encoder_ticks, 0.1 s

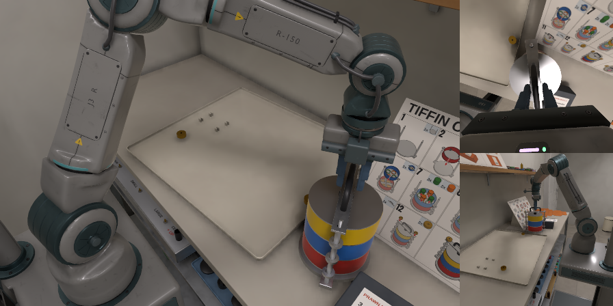R joints -12 27 -58 97 25 68 -81, 481 -250 218, 1 -1 -100, 49 -87 2, 24. Torso joints 515. Base. Camera 55 -482 668, 45 62 -64, 79 -62 -5
1911,2361,1393,3152,2328,2824,1128,24,515,0,0,2048

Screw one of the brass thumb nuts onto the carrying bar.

1909,2354,1390,3144,2321,2835,1133,24,515,0,0,2048
